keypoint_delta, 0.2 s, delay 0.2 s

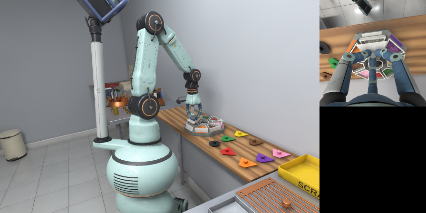R 164 427 1104, 1 100 0, 24 0 97, 9, tips 0 -12 146, 11 7 146, -12 7 146. Camera 512, -3 29 96, 100 9 0

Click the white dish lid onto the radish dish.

R499502499501500511497500493t500513493i484491490m515491491
